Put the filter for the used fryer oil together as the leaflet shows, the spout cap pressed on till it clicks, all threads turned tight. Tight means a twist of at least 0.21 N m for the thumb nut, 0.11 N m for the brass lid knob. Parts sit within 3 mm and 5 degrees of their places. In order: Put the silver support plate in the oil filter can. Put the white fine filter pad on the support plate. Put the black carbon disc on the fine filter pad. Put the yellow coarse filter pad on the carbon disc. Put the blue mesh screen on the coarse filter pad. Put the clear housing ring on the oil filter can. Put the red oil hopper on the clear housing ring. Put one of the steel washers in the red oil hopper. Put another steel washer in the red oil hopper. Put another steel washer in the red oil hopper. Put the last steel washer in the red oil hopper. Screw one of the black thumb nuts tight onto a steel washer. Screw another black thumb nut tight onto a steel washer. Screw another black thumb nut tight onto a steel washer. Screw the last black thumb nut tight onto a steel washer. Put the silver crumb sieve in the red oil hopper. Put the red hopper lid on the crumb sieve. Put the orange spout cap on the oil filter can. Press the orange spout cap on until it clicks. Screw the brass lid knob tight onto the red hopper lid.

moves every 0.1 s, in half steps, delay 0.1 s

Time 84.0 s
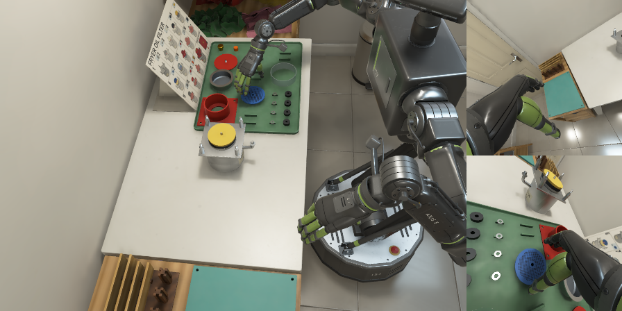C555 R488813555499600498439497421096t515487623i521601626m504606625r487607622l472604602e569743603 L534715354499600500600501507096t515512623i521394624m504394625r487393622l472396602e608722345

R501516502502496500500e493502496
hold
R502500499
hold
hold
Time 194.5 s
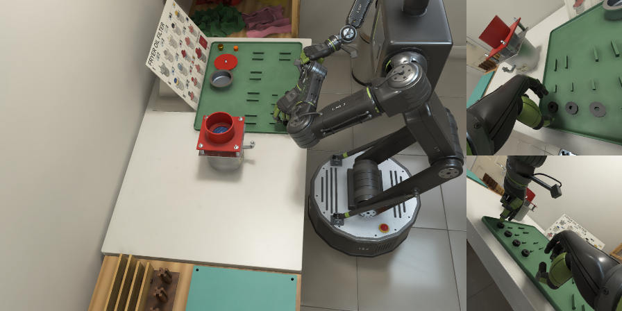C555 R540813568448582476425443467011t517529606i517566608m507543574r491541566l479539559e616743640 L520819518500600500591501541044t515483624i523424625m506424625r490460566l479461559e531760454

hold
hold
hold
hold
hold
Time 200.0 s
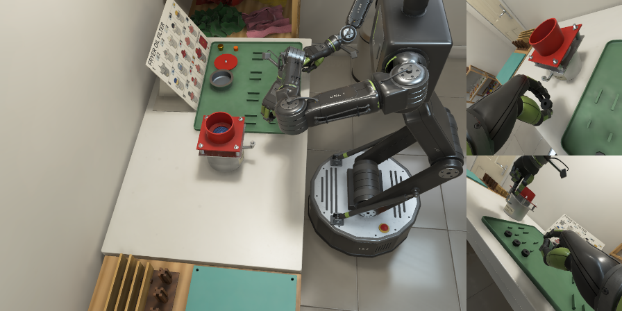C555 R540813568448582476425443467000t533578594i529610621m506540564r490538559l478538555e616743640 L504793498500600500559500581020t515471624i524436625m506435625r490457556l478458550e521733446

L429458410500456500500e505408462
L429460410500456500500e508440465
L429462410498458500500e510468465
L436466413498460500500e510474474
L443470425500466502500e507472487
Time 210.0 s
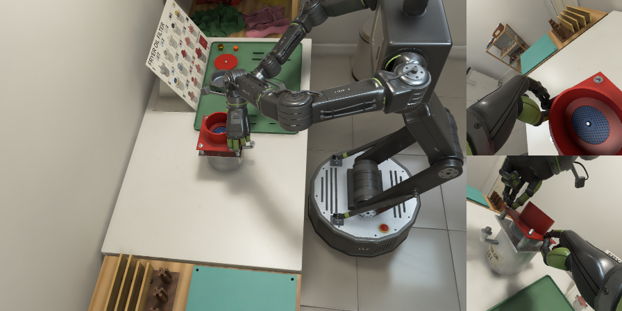C555 R469800507454581464437441449000t533578594i530610621m506540564r490538558l478538555e552762598 L474788464500600500504500600023t514472624i524435626m506434626r490460566l479461560e522715435

Ri498491503 L502498499500600500500t504476492i498511496m499511495r500500497
L502498499500606500500t503478492m500510496l501500497e531472429
L502498499502606500500t501479493i499511497r500500497l501500497
L502498500502606500500t500484495i499508498m500507498l501500498e542486424
L502498500500606500500t499495499i500503499m500502499r500500501l500500501
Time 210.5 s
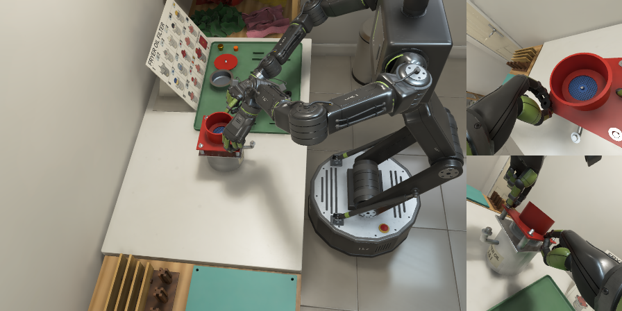C555 R470800507454581464437441449000t533578594i529610621m506540564r490538558l478538555e552762598 L475788464500600500581500558019t518470624i524435625m506436624r491460562l480461556e528709419

Ri499490503 L502498500500598500500t500501500i499499500m499499500
L502498500500562500500t500503500i500497500m500497500e529498462
Ll500500501
Li500499500m500498500
Lt499501500
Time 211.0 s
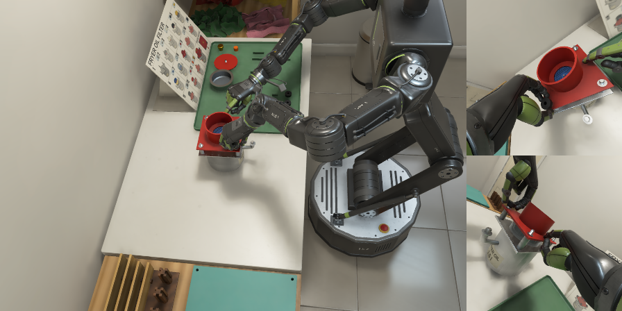C555 R470800507454581464437441449000t533578594i528610621m506540564r490538558l478538555e552762598 L475788464500600500600500504025t518473624i524432625m506433625r491460563l479461558e537708406

hold
Lt499501500m500499500r500500501
Lt498501500r500500502l500500501
Ri499491502 L503498503t498501500i500499500m501499500
Lt499501500l500500501
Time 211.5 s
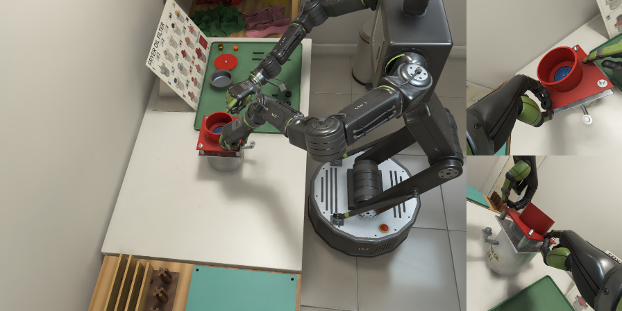C555 R470800507454581464437441449000t533578594i529610621m506540564r490538558l478538555e552762598 L475788464500600500600500504027t516474624i524432625m505432625r491460565l479461559e537708406

L501498502t499501500
hold
Ri499490503
L501498502500476500500
L500496502500434500500e467502544
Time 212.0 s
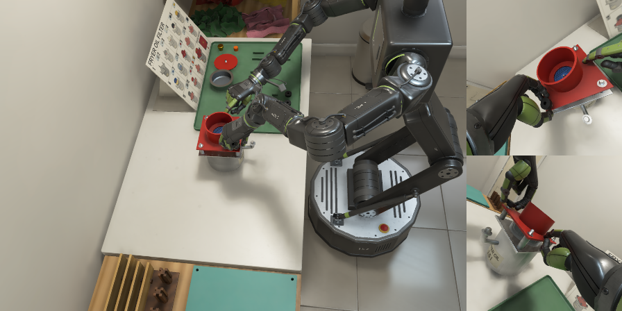C555 R469800507454581464437442449000t533578594i529610621m506540564r490538558l478538555e552762598 L475788464500600500600500507028t515475624i524431625m506432625r491460565l479461559e537708406

Ri499490504 L499496504500406500500
L501496504500396502500r499500501e451508579
L501496504498394501500
Ri499491503 L500498502498394500500e460516583
L502498500498394500500t500496500i500505500m500504500
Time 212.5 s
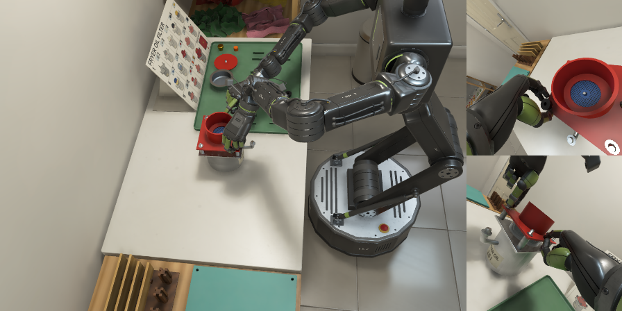C555 R470800507454581464437441449000t533578594i529610622m506540564r490538558l478538555e552762598 L474788465500600500557500582028t515475624i524431625m506432625r490460566l479461559e527710422

L502496500498396500500
L504498501500442500500t500496500i500505500
L502500500500528500500t500501500i500501500m500499500
L502498500500586500500t501491498i499505499m500505499r500500499l500500499e518474451
L504498501500604500500t502481494i498510497m500509497r500500497l500500497
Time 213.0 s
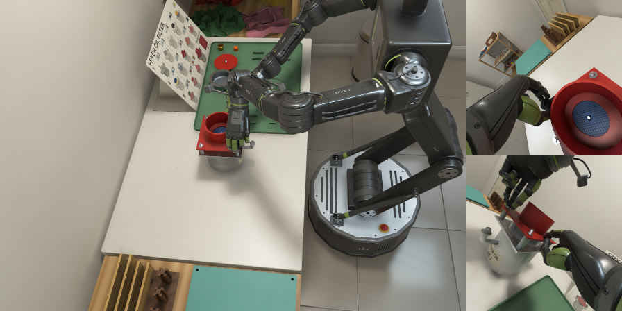C555 R469800507454581463437441449000t533578594i529610622m506540564r490538558l478538555e552762598 L474788464500600500525500597023t515472624i524435626m506434625r490460566l479461559e522714433

L502498500500606500500t502475491i498513495m499512495l501500497e533476428
L502498500500606500500t501478492i498511496r500500497
L502498500502606500500t500489497i499505498m500505498r500500499e547488421
L502498500502604499500t500501501i500499501m501499501r500500502l499500501
Ri500491502 L502498500500556500500t500503500i500497500m501497500r500500502
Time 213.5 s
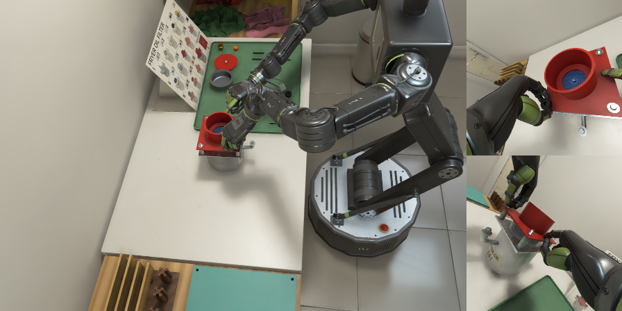C555 R470800507454581464437441449000t533578594i529610622m506540564r490538558l478538555e552762598 L475788465500600500595500530020t516470624i523436625m506435625r490460563l479461556e532708413

L501498502500472502500t500503500i500497500m501497500
L501498504500414500500i500498500e456506564
L499498504500396500500l501500501
Ri499491503 L501498502500392502500i500498500e454512584
L502498500498392501500i500499500r500500501
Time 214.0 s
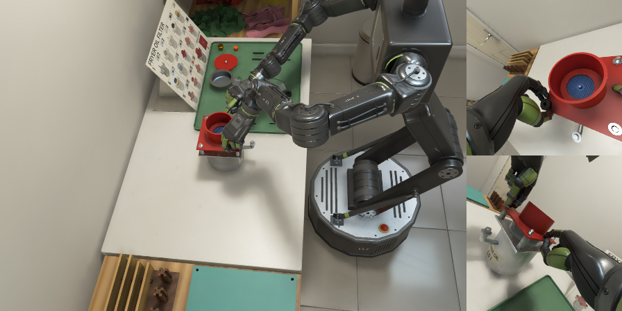C555 R469800507454581463437441449000t533578594i530610621m506540564r490538558l478538555e552762598 L474788465500600501573499568027t516474624i524432626m507432625r490460565l478461558e529709418

L502496500498394500500t499496500i500505500m499504500l501500501
L502498500500394500500i500505500r500500501e473530574
L504498501500442500500i500506500m500504500l500500501
L503498503498526500500t501497499i500502499m500501499
L504498501500586500500t502488497i499506498m500507498r500499498l500500499
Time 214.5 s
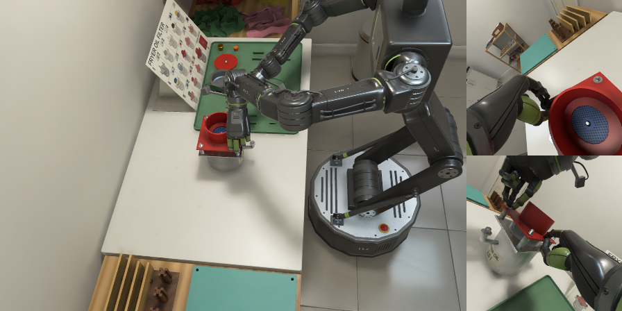C555 R469800507454581463437441449000t533578594i529610621m506540564r490538558l478538555e552762598 L474788465500600500508500600022t515472624i524435626m506433626r490460566l479461559e522714435

L504498501500604500500t502480493i498510496m499510496r500500497l501500497e528470431
L502498500500606500500t501479493i498511497m499511496
L502498500500606498500i499512497r500500497l501499497
L502498500500606498500t500490497i500506498m500505498r500500499l500499500e547486421
L502498500500604500500t500501500i500499500m501500500r500500501l500500502
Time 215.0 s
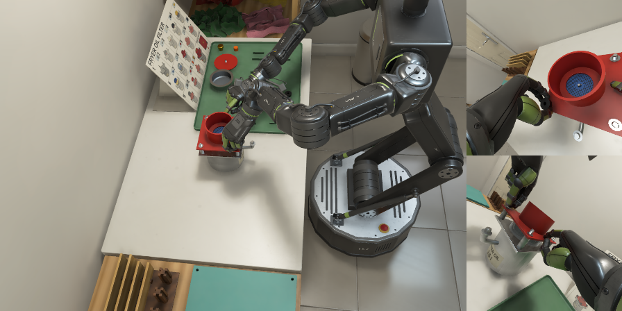C555 R470800507454581464437441449000t533578594i529610621m506540564r490538558l478538555e552762598 L475788465501600500587500549019t516470624i524436625m505435625r490460562l479460556e529709417

Lt500502500i499497500m501497500l500500502
Ri499491504 L502498500502474500500t500502500i500497500l500501501
L501498502500414500500i500498500m500498500e460502558
L499498504500394502500
Ri499492503 L499496504498394501500e454516582
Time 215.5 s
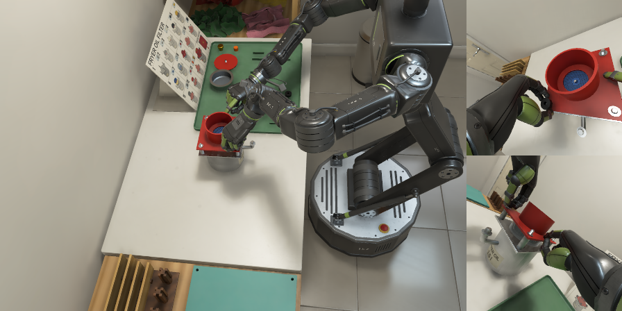C555 R470800507454581464437441449000t533578594i529610622m506540564r490538558l478538555e552762598 L475788465500600500585500552026t517473624i524432625m506432625r490460564l478461558e532709414

L502498500498392500500
L502498500500392500500t499496500i500505500m500504500r500500502l500500502e468522577
L502498500500394500500
Lt499501500i500505500m500504500r500500502
L504498501498526500500t500495499i499502499m500502499
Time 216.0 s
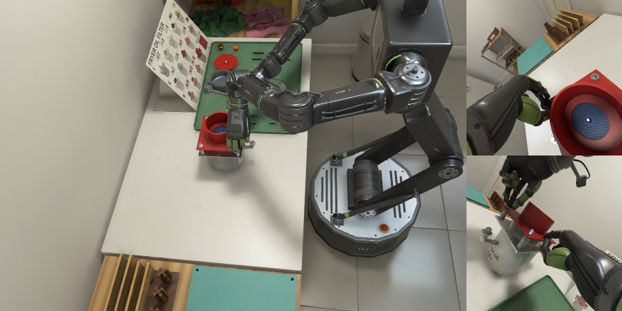C555 R470800507454581463437441449000t533578594i529610622m506540564r490538558l478538555e552762598 L474788465500600501505499600022t515472624i524435626m506433626r490460565l478461559e522714434

Ri499491502 L504498501500586500500t502485496i499506498m500507497r500499498l501499498e518474451
L504498501500604500500t502476492i498511496m500510495r500500497
Ri499492502 L504498501500606500500t501478492l501499497
Ri499491502 L502498500500606500500t500479493i498512496m499511496r500500497l501500497e541482421
L502498499500606500500t500490497i499506498m500505498r500500499l500500499
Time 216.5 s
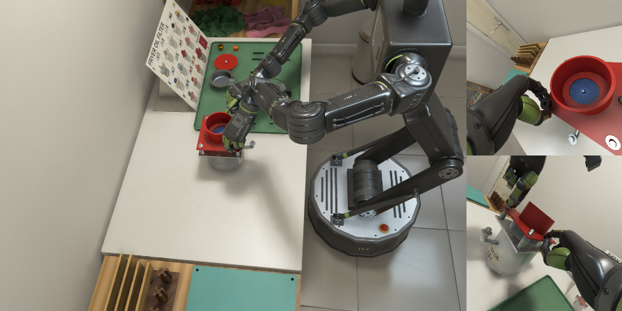C555 R469800507454581464437441449000t533578594i529610621m506540564r490538558l478538555e552762598 L475788465500600500576500565019t516469624i524435625m507434625r490460563l479460557e527710421

L502498499500604498500t500501500i500499500m500500501r500500501l500500502e550492425
Ri499490503 L502498499500582500500t500502500i500497500m500498500l500500502
L502498500501540502500t500502500i500497500m500497500
hold
L500498502500500500500
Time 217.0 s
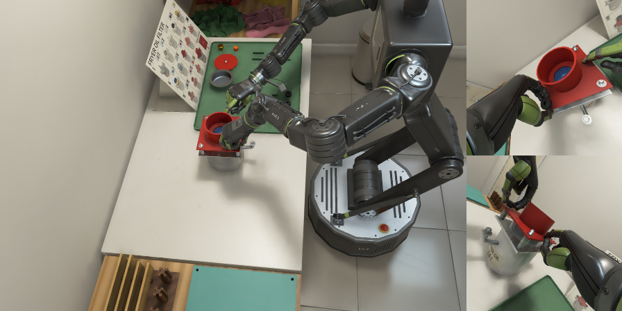C555 R469800507454581464437442449000t533578594i529610621m506540564r490538558l478538555e552762598 L475788464500600500600500504025t517472624i523432625m506432625r490460564l479460558e537708406

Ri499489503 Lm500501500
Lm500501500
L502498500500476500500
L500496500500434500500e467498544
L499496504500404500500
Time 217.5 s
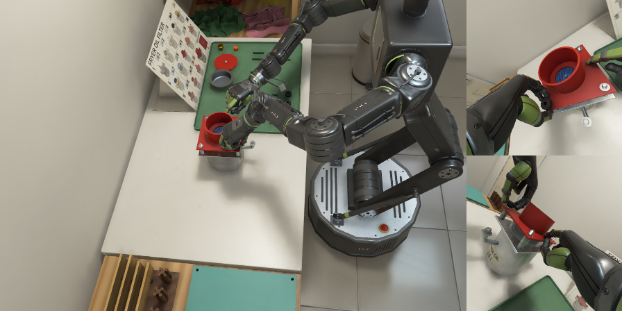C555 R469800507454581464437442449000t533578594i528609621m506540564r490538558l478538555e552762598 L475788464500600500598500518026t516473624i523432625m506432625r490460564l479460558e537709407

Ri499489504 L499496506500396502500e448510582
L501498504498394501500
Ri499489504 L502496500498392500500e460516583
Ri499490503 L502498500498394500500t499501500i500504500m500504500r500500502l500501502
Ri499490503 L502498500500396500500
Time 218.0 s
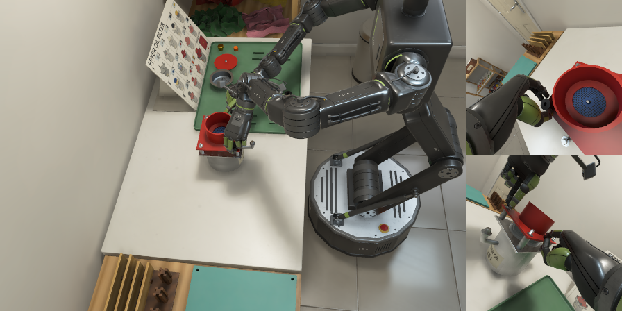C555 R469800507454581463437441449000t533578594i529609622m506540564r490538558l478538555e552762598 L474788464500600500540500592026t516473624i523432625m506432625r490460564l479460558e525711426

L504498501500444500500i500504500m500504500r500500502
Ri499491503 L504498501500528500500t500496499i500501499m500502499
L504498501500586500500t501484496i499506498m500507497r500499498l500499498e518474451
L501498502500604500500t502475492i498511496m499511495r500500497l501500497
L501498502500606500500t502473490i498513496m499512495l501499497e533476430
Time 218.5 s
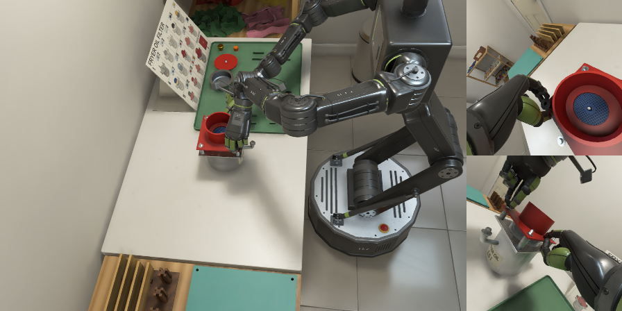C555 R470800507454581463437441449000t533578594i529610622m506540564r490538558l478538555e552762598 L474788464500600500544500590021t516471624i523435625m506435625r490459565l478461559e524713429

L502498500500606500500i498514496m499513495r500500497l501499497
L502498500500606500500t501487496i499507498m500507497r500499499l500500499e547486421
L502498500500606498500t500501500i500499500m501500500r500500501l500500502
L502498500500556500500t500502500i500498500m501498500l500500502
L502498500501472502500l500500502
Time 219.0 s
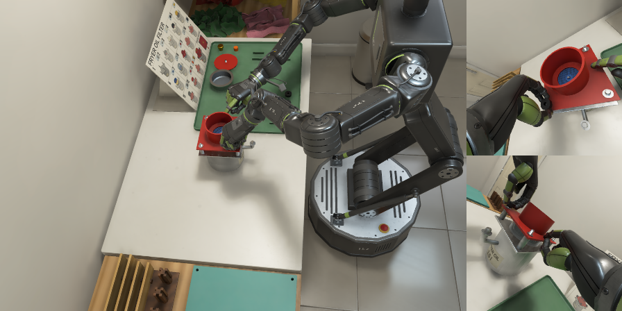C555 R470800507454581464437441449000t533578594i529610622m506540564r490538558l478538555e552762598 L475788464500600500599500516022t516472624i523434625m506435625r490460563l479460557e535708409

Ri499491502 L499498504500414500500i500499500e457506562
L499498506500396500500
L501498502498394500500e454514584
L504498499498392500500
L502496500498394501500t499502501i501503501m500499501r500500503l500500501e467522579
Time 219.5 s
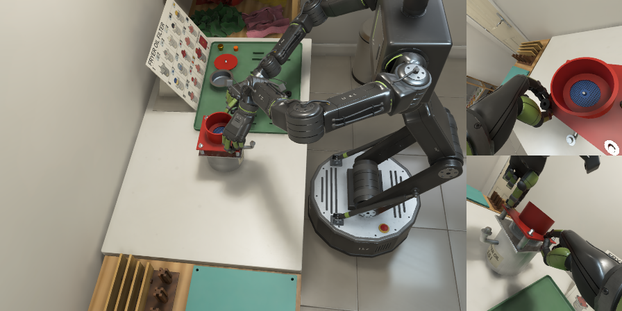C555 R469800507454581463437441449000t533578594i529610621m506540564r490538558l478538555e552762598 L474788465500600500558500582025t516473624i523433625m506433625r490460564l479461558e527711422

Ri499490503 L502498500500394500500
L503496503500442500500i500504500
L503498503498528500500t500494499m500503499r499500500
L504498501500586500500t501482495i498508497m500509497r500500497l500500498e518474451
L504498501500604500500t503473491i498513495m499513495r500500497
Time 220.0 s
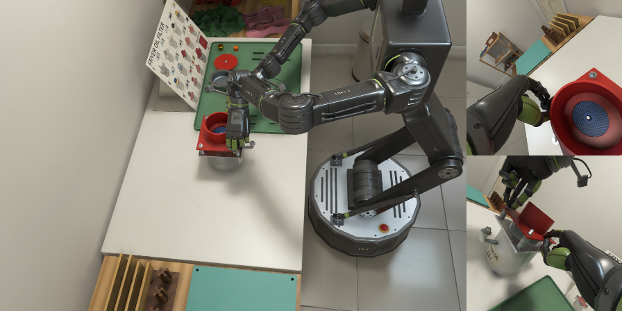C555 R469800507454581463437441449000t533578594i529610621m506540564r490538558l478538555e552762598 L474788465500600500525500597023t515472624i524435626m506433625r490460566l479461559e522715433

L502498500500606500500t502477492r500500497l501500497
Ri498490504 L502496500500606500500i498513496r500500497e540482423
L502496500500606500500t500489497i499506499m500505499r500500499l500500499
L502498500500604498500t499500500i500499500m501500500r500500501l499500501e550492425
Ri499490503 L502498500502556500500t500502500i500498500m501497500
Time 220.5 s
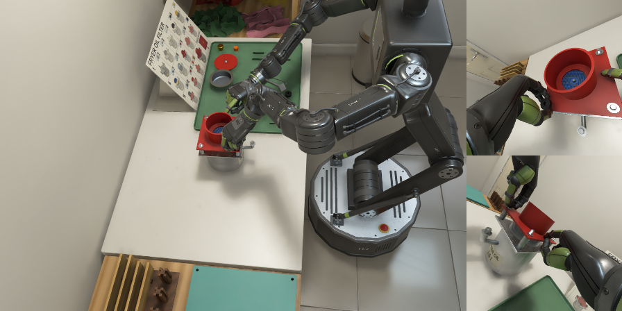C555 R470800507454581464437441449000t533578594i528610622m506540564r490538558l478538555e552762598 L475788465500600500595500531020t516470624i523435625m505435625r490460562l479460556e532709413

Ri499491503 L500498502501474502500t500502500i500498500
L499498504500414500500r500500501e457504562
L501498504498396500500
Ri500492502 L501496502498392500500e454512584
L502498500500392500500
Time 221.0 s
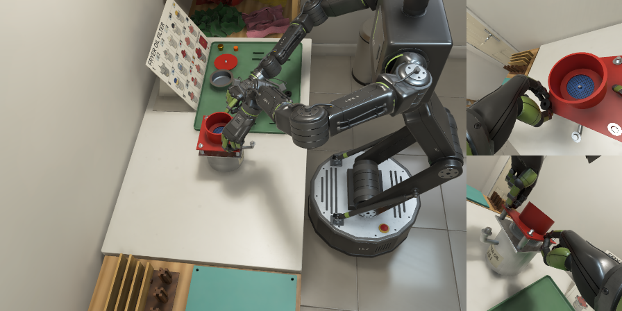C555 R470800507454581463437441449000t533578594i529610622m506540564r490538558l478538555e552762598 L474788465500600500573500568025t516473624i523433625m506432625r490460564l478460557e529710418

L502496500500394502500t499496501i500505500m500499501r500500502l501501502
Ri499491503 L502498500498394500500e472530576
L504498501498442500500t499499500i500502500l501500502
L503498503498526500500t502490497i499504498m500505498r500499499l500499500
L504500499500586500500t503482493i498509496m500510496r500500497l501499498
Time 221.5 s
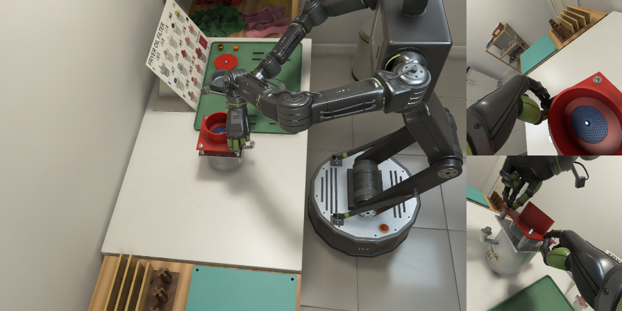C555 R469800507454581463437441449000t533578594i530610621m506540564r490538558l478538555e552762598 L474788465500600500509500600023t515471625i524435626m506431626r490460566l479461559e522715435

L504498499500604498500t502481493i498511496e528472431
Ri498490503 L502498499500606498500t501484494i499510497r500500497l501500497
L502498500500606500500t500481493i499512497m499509497r500500497e540482423
L502498500502606500500t500490498i499506499m500504499r500500499l500500499
L500498500502606500500t500500501i499500500m501500500r500500502l500500501e550492425
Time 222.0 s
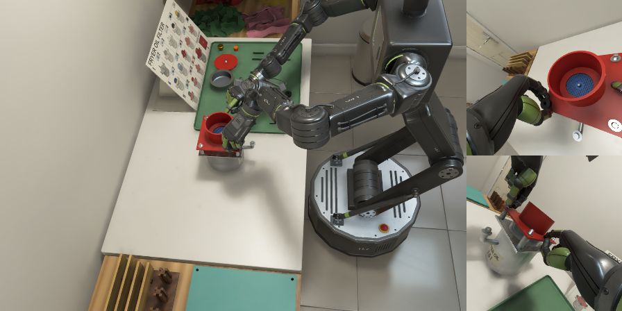C555 R470800507454581464437441449000t533578594i529610621m506540564r490538558l478538555e552762598 L475788465500600500587500550019t517469624i524436625m506434624r490460561l479460556e529710417

L502498500500584500500t500502500i500497500m501498500r500500502
L502498500500540500500i500497500m500497500
Ll500500501
Lm500499500
Lm500502500
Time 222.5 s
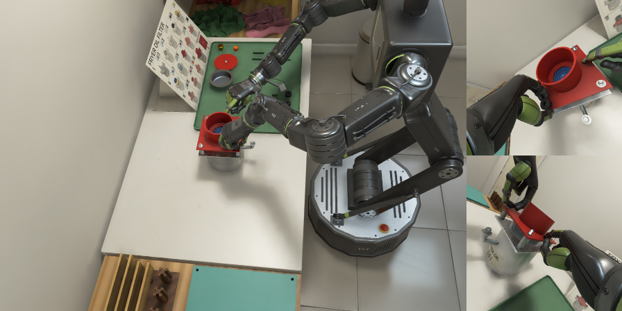C555 R469800507454581464437441449000t533578594i529610621m506540564r490538558l478538555e552762598 L475788465500600500600500504025t517472624i523433625m507431625r491460563l479460557e537709406

L502498500500476500500m500502500
Ri499491502 L501498502500434500500
L499496504500404502500e451504571
L499496504498394501500
L499496504498394501500e454510584
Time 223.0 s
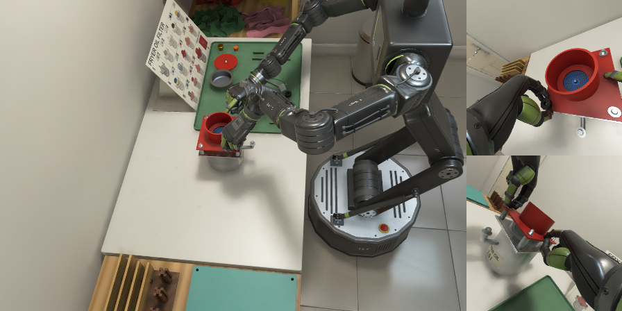C555 R469800507454581464437441449000t533578594i528609621m506540564r490538558l478538555e552762598 L475788464500600501590499544025t516472624i523432625m507432625r491460563l479460558e532710413

Ri499490503 L501498502498394500500t501499500
L502496500498394500500t499502500i501504500r500500503l500501502
Ri499490504 L504496501500394500500m500499500e473532572
Li500505500
L501498502500526500500t500491498i499503499m499504499r499499499l500499500
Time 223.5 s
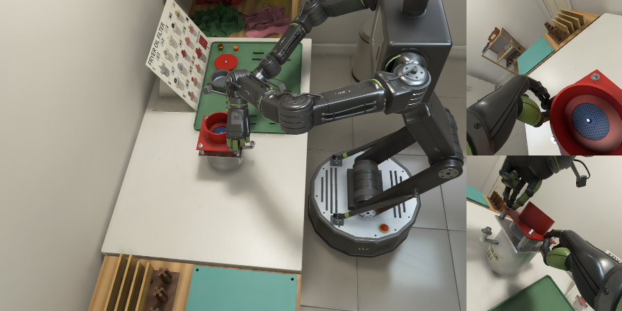C555 R469800507454581464437441449000t533578594i529610621m506540564r490538558l478538555e552762598 L474788465500600501505499600026t516474624i524435626m507432625r491460566l479461559e522715433

Ri498491503 L502498500500586500500t501479494i498509497m499510497r500500497l501499498e518474451
Ri498491503 L504498501500604500500t503472490i498513495m499514495r500500497l501500497
L504498501500606500500t502478492i498512496m500511496r500500497l501500497
L502498500500608500500t501476491i498513496m500511496r500500497e540482423
L502498500500606500500t500488496i499506498m500506498r500500499
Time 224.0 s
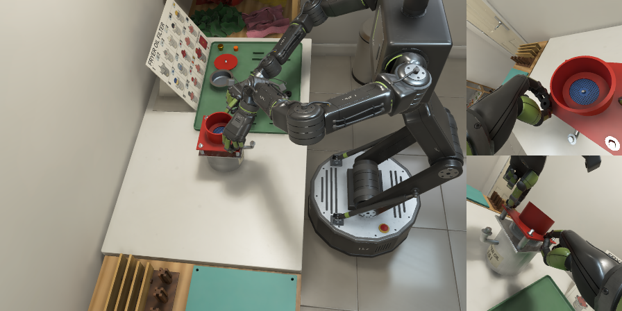C555 R470800507454581464437441449000t533578594i529610622m506540564r490538558l478538555e552762598 L474788465500600500576500565019t516469623i523436625m506434624r490460563l479461556e527711421

L502498500500604500500t499500500i501500500m499500500r500500502l500500501
L500498500502558500500t500502500i500498500m500498500r500500502
L500498500502474500500e488496518
L500500502500414500500l500500501
L499498504498394501500
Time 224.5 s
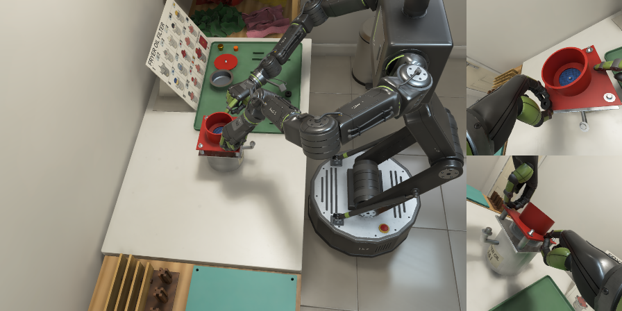C555 R470800507454581464437441449000t533578594i528610622m506540564r490538558l478538555e552762598 L474788464500600501594499535024t516472623i523434625m506432625r490460564l479461557e534709410

Ri499491502 L501498502498392501500m500501500e454516582
L502496500498394500500
L502496500500394500500t499498501i500504500m500503501r500500502l500500502e468522577
L504498501500394500500t499503501m500499501
L504498501498442500500t500496500i500502500m500501500
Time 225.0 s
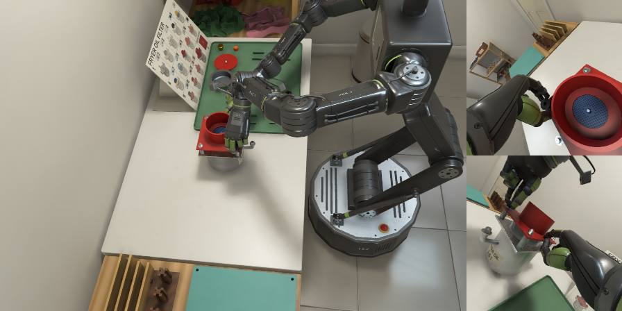C555 R469800507454581464437441449000t533578594i529610621m506540564r490538558l478538555e552762598 L474788464500600501521499598023t515472624i524434625m506433625r490460565l479461559e523714430

L503498503498528500500t501485496i499506498m500506497r500499498l500500498
L504498501500586500500t503475491i498511496m500512495r500500497e518476449
Ri499490503 L504498499500604500500t502478492l501500497
L504498499500606500500t501478492i498513496m500512496r500500497l501499497e533476428
L502498500500608500500
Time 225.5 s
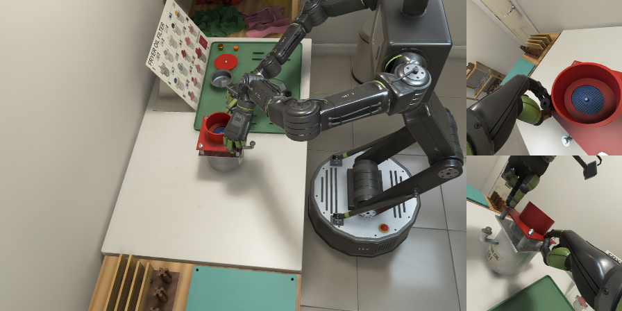C555 R470800507454581464437441449000t533578594i529610621m506540564r490538558l478538555e552762598 L474788465500600500560500580019t517469624i523435625m506434624r491460563l479461557e525712425

L502498500500608500500t500489496i499506498m500506498r500500499l500500499e547488421
Ri498490504 L502498500500606498500t501500500i500499500m500499500r500500502l500501502
L502498500500558500500t501502500i500497500m500497500
Ri499491504 L500498500501474502500e488500518
Ri499491503 L499498504502416500500
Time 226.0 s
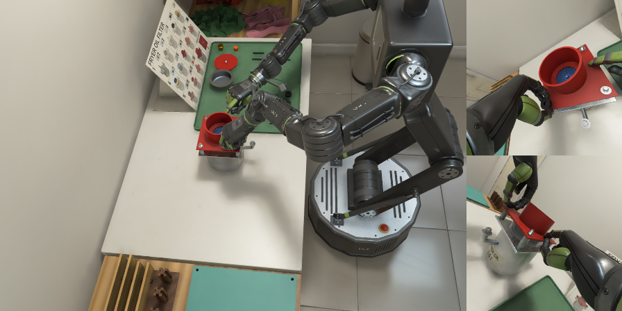C555 R470800507454581464437441449000t533578594i528609622m506540564r490538558l478538555e552762598 L475788464500600500598500520024t518471624i523433625m506432625r491460563l479461557e536710408

Ri499492503 L499498504500396500500
L500498502498394501500e454512584
Ri499492502 L502496500498394501500m500501500
Ri499492502 L502496500498392500500t498497500i500504500m500504500r499500503l500500502
L504498501500392500500e473532574
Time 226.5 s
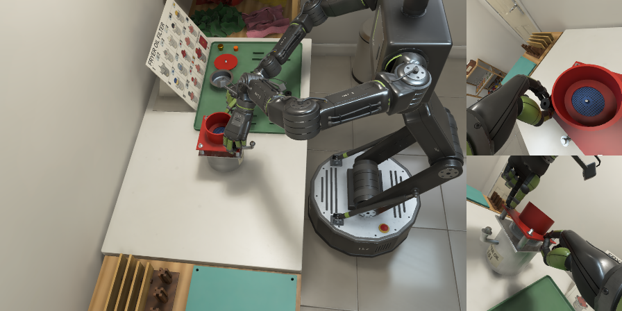C555 R470800507454581463437441449000t533578594i529610622m506540564r490538558l478538555e552762598 L474788465500600500540500592025t517472624i523433625m506431625r491460563l479461557e525712426

Ri499491502 L504498501500444500500t498502500i500499500m500504500l500500502
L504498501500528500500t501492498i500503499m500504499r500500499
Ri498490503 L504498501500586500500t502481494i499509497m499509496r500500497l500500498
L504498501500604500500t502477493i499511497m499510496l501500497e525474438
L502498500500606500500t500482494i498510497m500508496r500500497
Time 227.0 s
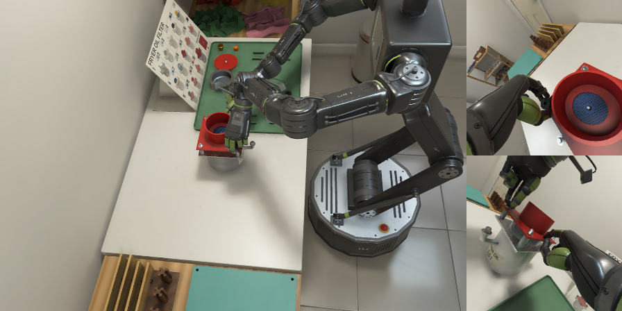C555 R470800507454581464437441449000t533578594i529610621m506540564r490538558l478538555e552762598 L474788465500600500544500590020t516469624i524434625m506434625r490460564l478461558e524714429

L500498500500606500500t500481493i498511497m500509496r500500497l501499497e540482423
L500498500500606500500t500490497i499505499m500505498r500500499l500500499
L502498500500604500500t501500500i501500500m500500501r500500501l500500501e550490427
L502498500500582500500t501502500i501497500m500498500
L501498502500540500500t500501500m500498500
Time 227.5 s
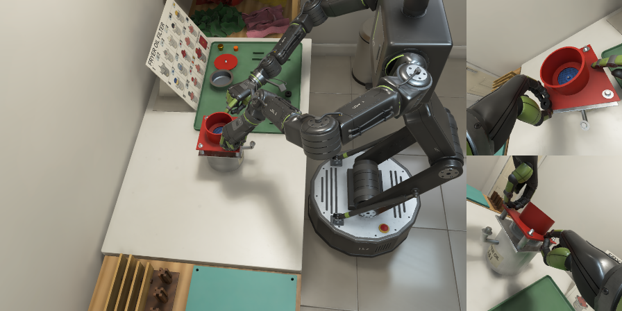C555 R470800507454581464437442449000t533578594i528610621m506540564r490538558l478538555e552762598 L475788464500600500599500514022t517471624i524434625m506434625r490460562l479461556e535709409

Li500498500r500500501l500500501
Li499500500m500499500
Li500501500
L502498500500476500500i500501500
L500498500500434500500m500501500
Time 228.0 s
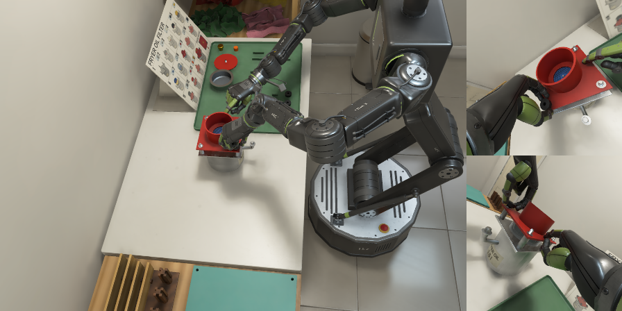C555 R470800507454581464437441449000t533578594i529610621m506540564r490538558l478538555e552762598 L475788464500600500600500506025t516472624i524432625m506432625r490460563l478461558e537709406

L499498504500404500500e451506569
Ri499491504 L501498504500394502500
L501496504498394501500e454514582
L501498502498396500500
Ri499490503 L502496500498394500500t499497500i500504500m501504500r500500503l501500502e467520579
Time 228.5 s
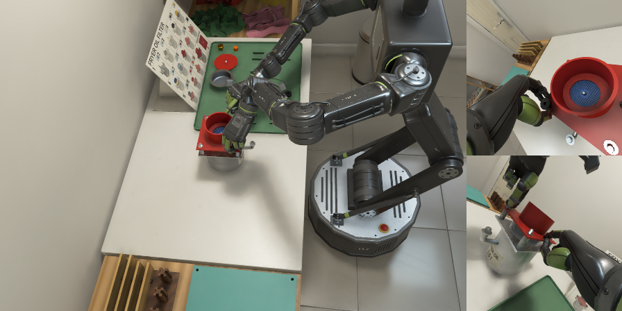C555 R470800507454581463437441449000t533578594i529610622m506540564r490538558l478538555e552762598 L474788465500600500558500582025t516472624i524433625m506432625r490460563l478461558e527712422

Ri499489503 L502498500498394500500m501499500
Lt499500500i500501500
Ri499491502 L504498501500526500500t502491497i499503499m500504498r500500499l500500499
Ri499492502 L504498499502586500500t503481494i498508498m499511497r500500497l500500497
Ri498492502 L504498499502606500500t501482494i498509497m499510497e526474434
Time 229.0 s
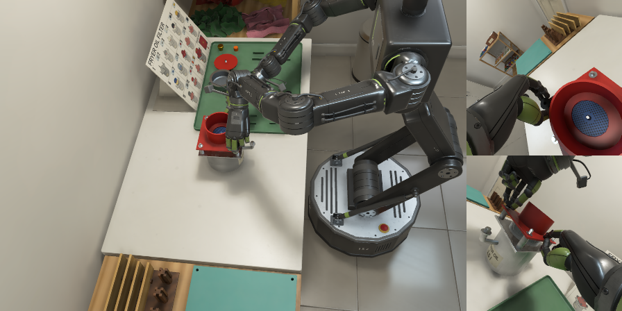C555 R469800507454581463437441449000t533578594i529609622m506540564r490538558l478538555e552762598 L474788465500600500525500597021t516469624i524434625m507433625r490460565l479461559e522715433

L502498500500606500500t500482494i498509497r500500497l501500497
L500498502500604500500t500480493i498510497m500509497r500500497e540480425
L500498502500604500500t500490497i499505499m500504499r500500499l500500499
L502498500500604500500t501500500i501500500m501500500r500500502l500500501
Ri499491503 Lt501502500i501497500m500498500r500500502
